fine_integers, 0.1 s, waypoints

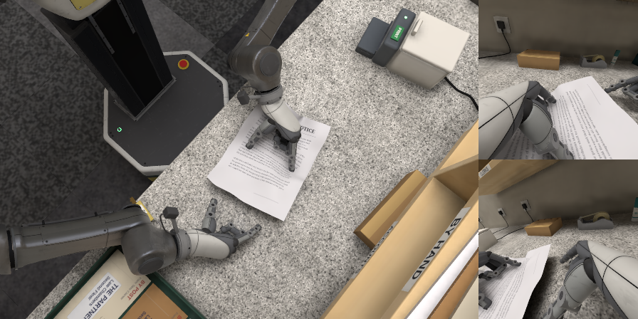R 559 -180 34, -13 73 -67, 99 15 -4, 71, tips 9 -8 133, 16 110 135, 7 47 80, -11 44 71. L 527 -15 15, 13 -60 -79, -97 -25 4, 69, tips 9 6 134, 16 -112 134, 7 -47 80, -11 -43 72. Camera 623 -233 953, -15 17 -97, 75 66 -1
55874,-18027,3425,-15817,-18041,-6672,7062,900,-826,13349,1628,11006,13462,674,4705,7996,-1062,4359,7140,52680,-1514,1539,20888,-15962,6820,6899,936,593,13370,1630,-11161,13446,671,-4689,8029,-1085,-4326,7151

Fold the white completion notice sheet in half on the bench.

55662,-17292,2633,-15793,-18143,-6620,6973,876,-794,13343,1632,10972,13463,675,4705,8006,-1063,4298,7109,52726,-1506,1401,20933,-15999,6883,6699,1001,371,13363,1602,-11178,13397,717,-4688,8036,-1104,-4347,7200
